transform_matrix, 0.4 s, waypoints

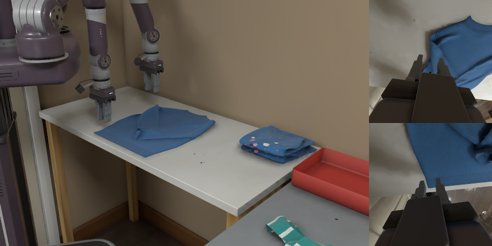R 213 110 56, -1 0 -100, 61 -80 0, 28. L 422 269 109, -1 0 -100, 56 -83 0, 40. Base. Camera 195 -1341 624, 20 90 -38, 97 -22 0
right matrix: 0.796 0.605 -0.010 0.213 0.605 -0.796 -0.005 0.110 -0.011 -0.003 -1.000 0.056; gripper: 0.028
left matrix: 0.828 0.561 -0.009 0.422 0.561 -0.828 -0.001 0.269 -0.009 -0.004 -1.000 0.109; gripper: 0.040
base: 0.000 0.000 0.000

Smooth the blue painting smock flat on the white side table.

right matrix: 0.796 0.605 -0.011 0.212 0.605 -0.796 -0.005 0.110 -0.011 -0.003 -1.000 0.052
left matrix: 0.828 0.561 -0.004 0.444 0.561 -0.828 0.000 0.275 -0.003 -0.003 -1.000 0.059
